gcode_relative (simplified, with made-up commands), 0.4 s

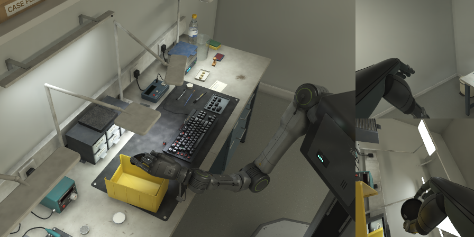R 777 -317 217, 50 -84 -23, 68 22 70, 44, tips 19 13 148, 18 97 149, 7 53 74, -12 51 67, -26 49 61. L 431 409 554, 41 -6 -91, -73 -62 -29, 114, tips 18 13 147, 25 -124 148, 5 -124 149, -15 -125 145, -33 -123 122. Camera 960 578 1289, -26 -69 -68, -95 31 4

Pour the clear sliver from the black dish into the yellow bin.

T1 G91 G1 X-0.8 Y8.8 Z4.1 A-12.0 B2.3 C0.5 S29.5
